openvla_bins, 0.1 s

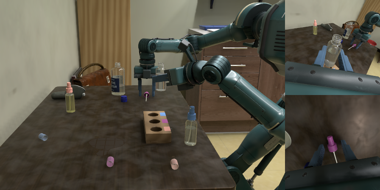R 19 -7 1279, -1 96 28, 100 2 -4, 46. L 57 -54 918, -66 6 75, 73 -19 65, 32. Base. Camera 1111, 0 -96 -29

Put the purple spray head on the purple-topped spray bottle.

128 128 128 128 128 128 108 128 128 128 128 128 128 51 128 128 128
